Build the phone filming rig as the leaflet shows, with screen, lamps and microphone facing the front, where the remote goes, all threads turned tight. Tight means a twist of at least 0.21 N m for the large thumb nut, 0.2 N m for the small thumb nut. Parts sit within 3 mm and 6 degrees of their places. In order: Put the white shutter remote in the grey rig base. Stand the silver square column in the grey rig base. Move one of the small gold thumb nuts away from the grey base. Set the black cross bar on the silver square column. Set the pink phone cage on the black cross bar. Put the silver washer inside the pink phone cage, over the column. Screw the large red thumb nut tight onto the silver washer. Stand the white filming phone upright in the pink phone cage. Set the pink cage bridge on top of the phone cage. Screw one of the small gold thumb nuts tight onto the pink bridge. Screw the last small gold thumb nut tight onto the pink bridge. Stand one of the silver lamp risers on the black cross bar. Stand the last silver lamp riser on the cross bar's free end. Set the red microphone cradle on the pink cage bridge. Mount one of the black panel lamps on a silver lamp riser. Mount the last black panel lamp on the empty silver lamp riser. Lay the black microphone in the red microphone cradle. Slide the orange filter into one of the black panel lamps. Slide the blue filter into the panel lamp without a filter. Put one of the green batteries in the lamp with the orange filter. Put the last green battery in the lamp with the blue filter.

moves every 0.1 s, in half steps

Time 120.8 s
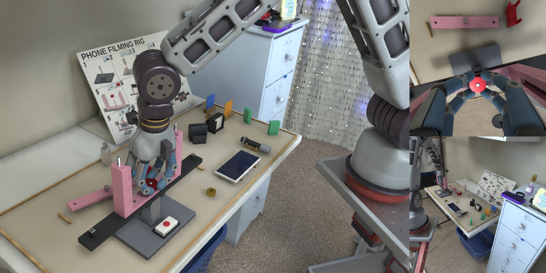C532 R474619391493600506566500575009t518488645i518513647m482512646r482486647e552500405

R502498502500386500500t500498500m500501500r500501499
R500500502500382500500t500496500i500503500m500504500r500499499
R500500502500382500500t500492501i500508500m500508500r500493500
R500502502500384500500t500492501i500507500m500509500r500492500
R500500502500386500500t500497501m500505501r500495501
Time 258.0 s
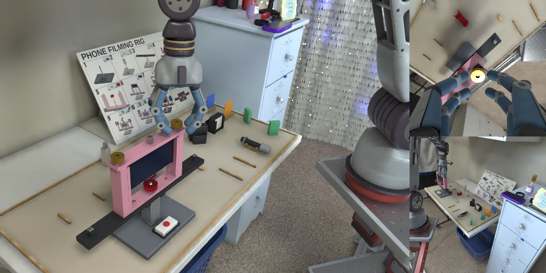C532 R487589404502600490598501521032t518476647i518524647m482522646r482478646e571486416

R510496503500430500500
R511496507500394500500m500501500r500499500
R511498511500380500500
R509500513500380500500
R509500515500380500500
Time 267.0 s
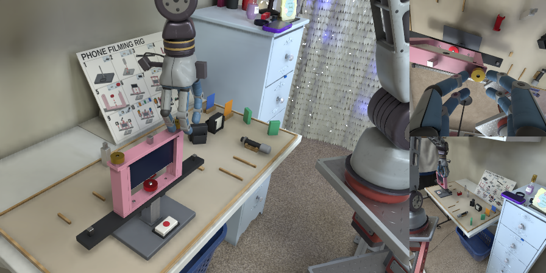C532 R490589407509600498520500598031t518477647i518523647m482523647r482477646e570487416

R501500518500378500500
R499500516500378500500
R493500513500378500500
R491500513500378500500
R487500511500378500500
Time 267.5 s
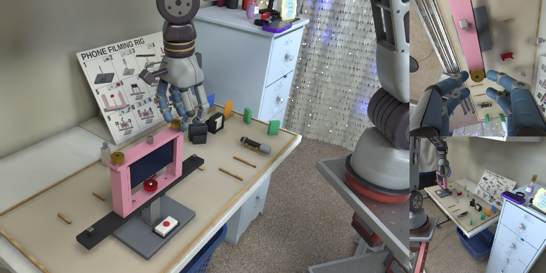C532 R489589411507600507431499573031t518477647i518523647m482523647r482477646e570487415

R487500509500380500500
R486500505500380500500
R484500503500378500500
R484500499500378500500
R484498495500378500500
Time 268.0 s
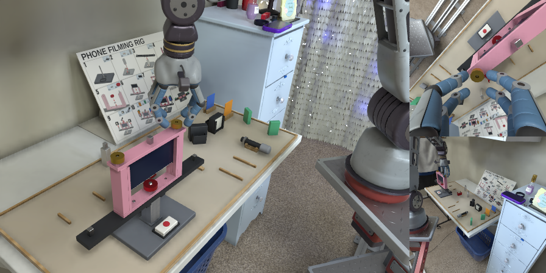C532 R485589412497599510403500476031t518477647i518523647m482523647r482477646e572486415

R485498493500378500500
R487500489500378500500
R491500487500378500500
R493500483500378502500
R497500484500378500500
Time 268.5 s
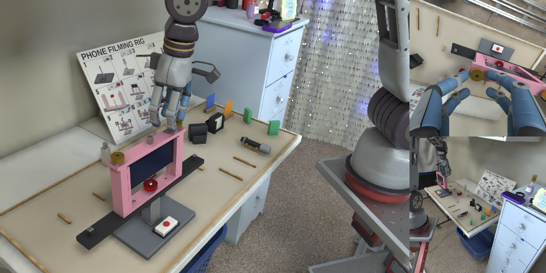C532 R482589409489599502484500401031t518477647i518523647m482523647r482477646e573485415

R501502484500378500500
R503502484500378500500
R507502487500378500500
R509504487500378500500
R509504491500404500500
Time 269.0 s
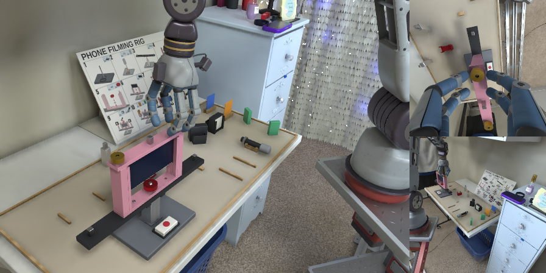C532 R483589405492599493571501430031t518477647i518523647m482523647r482477646e573486416

R504502496500448500500
hold
R500500500
hold
Rt500503500i500498500m500498500r500501500
Rt500506500i500495500m500495500r500505500
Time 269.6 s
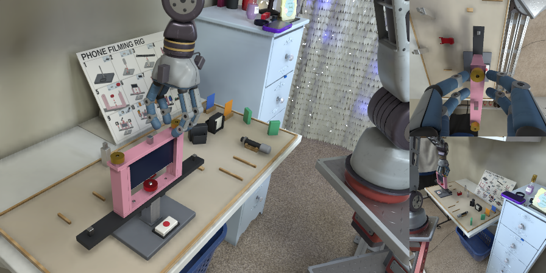C532 R484589404494599492585501447028t518478647i518522647m482522646r482477646e572486416

Rt500506500i500495500
Rt500506500i500495500m500495500r500505500
Rt500501499i500495500m500495500r500505500
Rt500504498i500496498m500497499r500503499
Rt500509496i500489495m500491496r500509496
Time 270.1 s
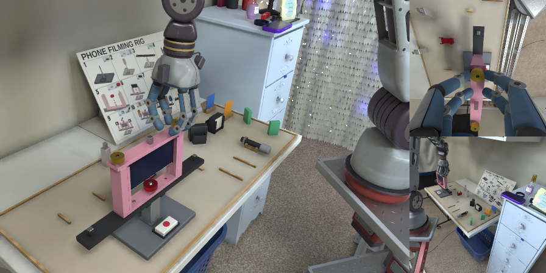C532 R484589404494599492585501447020t518482647i518518647m482515646r482485646e572486416

Rt500515494i500482492m500485493r500515493
R500500500500506500500t500516494i500480492m500485493r500515493
R496500504500546500500m500490496r500510496
R491500507500590500500
R491500511500616500500
